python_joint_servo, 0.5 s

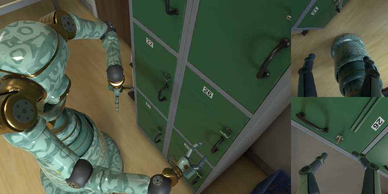R joints 36 13 0 79 88 -49 -106, 576 -126 794, 72 70 0, -41 42 81, 44, tips 0 -28 97, 0 27 97. L joints 38 52 -66 136 -134 94 -16, 251 131 653, 0 0 -100, 0 -100 0, 83, tips 0 50 96, 0 -49 97. Torso joints 221. Camera 432 -421 1468, -7 58 -81, 99 12 0
right.servo_j([0.620, 0.224, 0.006, 1.377, 1.544, -0.850, -1.854])
right.gripper.move(0.044)
right.move_thumb(0.000, -0.028, 0.097)
right.move_index(0.000, 0.027, 0.097)
left.servo_j([0.666, 0.913, -1.155, 2.375, -2.344, 1.649, -0.280])
left.gripper.move(0.083)
left.move_thumb(0.000, 0.050, 0.096)
left.move_index(0.000, -0.049, 0.097)
torso.move(0.221)

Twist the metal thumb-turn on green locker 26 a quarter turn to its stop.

finish()
